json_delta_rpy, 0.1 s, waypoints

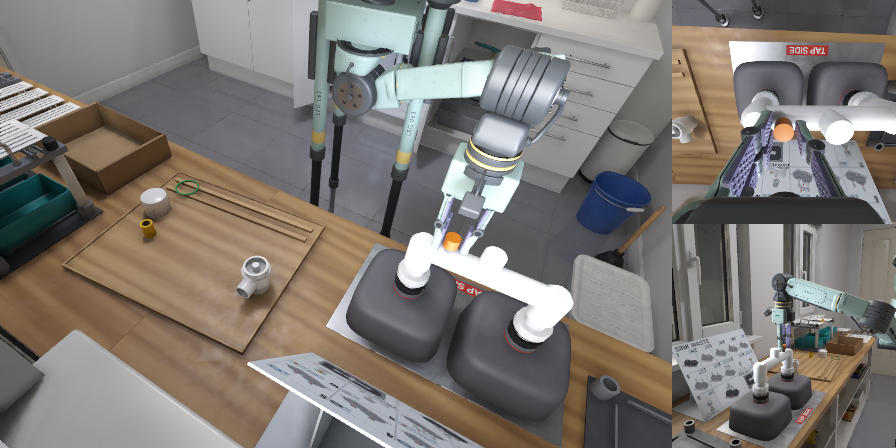R 659 262 248, 0 0 -100, 18 98 0, 29. Base. Camera 1087 167 659, -68 -15 -72, -29 95 7

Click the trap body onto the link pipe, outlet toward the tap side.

{"arm": {"position": {"x": -0.1, "y": -0.1, "z": 0.7}, "rotation": {"roll": -0.2, "pitch": 0.2, "yaw": -0.5}, "grip": 0.28}, "base": {"forward": -0.4, "left": -0.1, "turn_left": 0.0}}
